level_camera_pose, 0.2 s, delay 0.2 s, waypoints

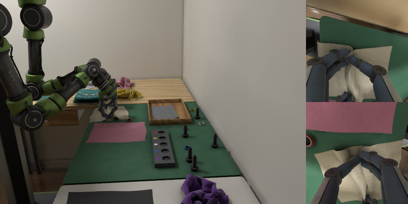R -231 488 1215, 0 100 0, -99 0 -13, 0, tips 0 0 145, 12 13 146, -12 15 147. L -250 487 1361, 0 100 0, 98 0 19, 0, tips 0 -10 139, 12 -25 145, -12 -22 145. Base. Camera 509, -1 33 94, 100 2 0
R442622554500600500401500487000t500500500i500500500m500500500 L437622590500600500598500519000t500500500i500500500m500500500 B500500500

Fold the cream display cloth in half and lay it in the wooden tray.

R442620554500600500401500487000t500499500i500495500m500494500 L438620590t500499500m500501500
